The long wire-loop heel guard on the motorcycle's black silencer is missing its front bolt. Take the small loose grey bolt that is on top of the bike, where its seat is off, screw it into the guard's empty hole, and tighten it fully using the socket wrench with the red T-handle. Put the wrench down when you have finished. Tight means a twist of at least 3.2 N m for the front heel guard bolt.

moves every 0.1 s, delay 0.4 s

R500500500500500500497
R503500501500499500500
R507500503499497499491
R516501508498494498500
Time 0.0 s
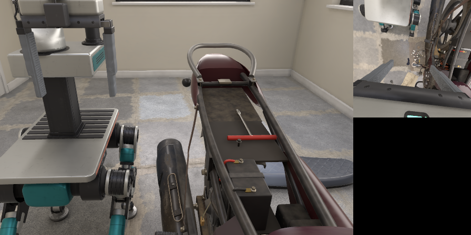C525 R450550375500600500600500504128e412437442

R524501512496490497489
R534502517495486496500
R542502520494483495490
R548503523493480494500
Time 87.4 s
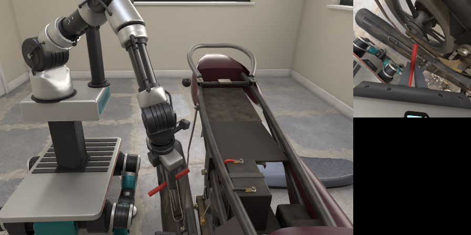C525 R493643423509596527546521414014e455508449

R500502500507570520500
R500502500506571521500
R500502500506571521500
R500502500506570521500
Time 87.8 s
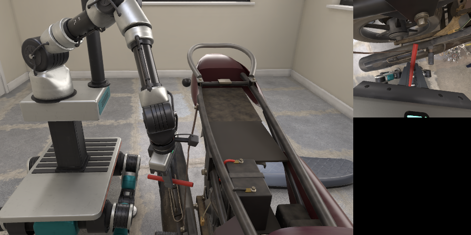C525 R494643423509595529462530412014e459511455

R500502499507570521500
R499502499507570521500
R499502499507571522500e510513515
R499502499507570522500
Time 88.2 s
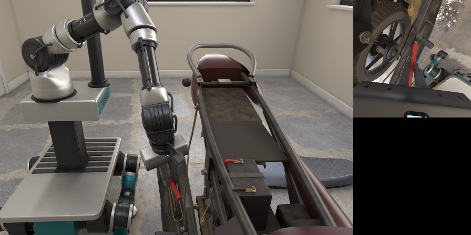C525 R494643424510595529406518472014e463514461

R498503496507570522500
R497504493507570522500
R495505490507570522500
R495506489507570522500e508519505
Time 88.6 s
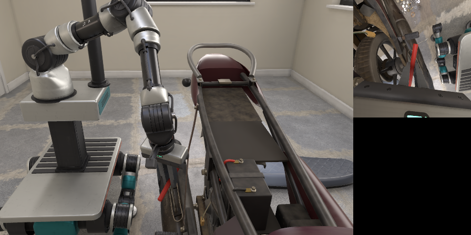C525 R494643423511595529415494552014e466517465

R495506488507571521500
R495506488506568521500
R496505491505553516500
R498504494503536511540
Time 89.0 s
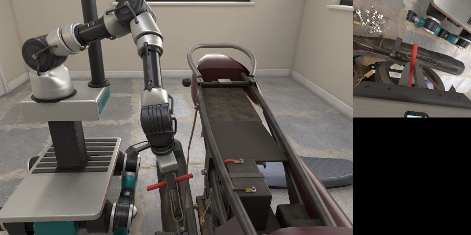C525 R494644422510595529483473595014e468521468

R499503496501518505540
R499502498500508502540
R499501499500502500531
R499500500
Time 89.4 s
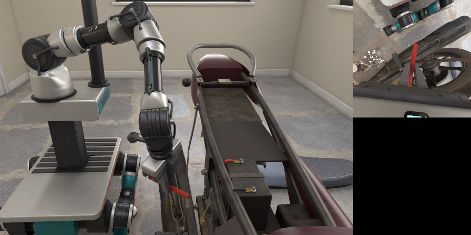C525 R492645419509595529560472575014e470527469

hold
R499498499
R497489492
R495479485
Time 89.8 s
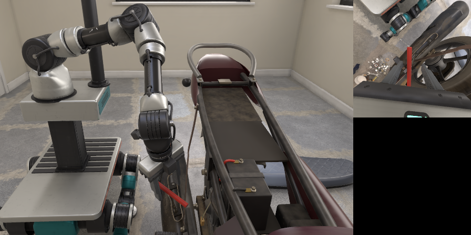C525 R492646418509595528572474564068e470528469

R495477484499496499500
R497482490499488496500
R498491496497469491500
R500496499495449485500e496492495
